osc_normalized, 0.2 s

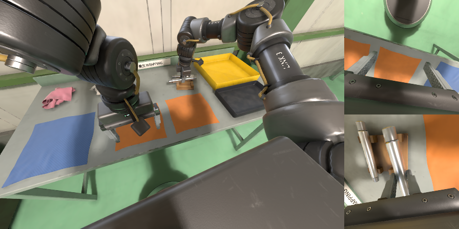R 679 -322 91, 23 -6 -97, -96 16 -24, 24. L 317 2 226, 0 0 -100, 0 100 0, 110. Base. Head -22 52. Camera 120 -28 523, 57 -23 -79, -37 -93 0

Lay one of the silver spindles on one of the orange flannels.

[-0.081, 0.136, -0.006, -0.011, 0.029, 0.201, 0.99, 0.000, 0.000, 0.000, 0.000, 0.000, 0.000, -1.00, 0.000, 0.000, 0.000, 0.000, 0.000]
